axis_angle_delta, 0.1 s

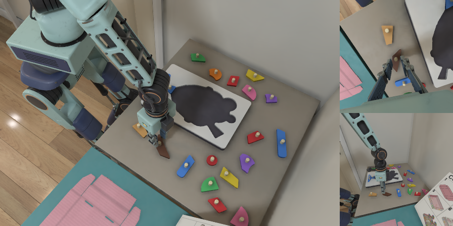R 402 -179 805, 0 1 -100, 43 90 1, 30. Base. Camera 563 -558 1634, -16 49 -86, 95 31 0

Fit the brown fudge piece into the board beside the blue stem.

position: 0.0 -0.1 -0.7; rotation: -0.91 -0.41 -0.01 0.3
base: 0.0 0.0 0.0
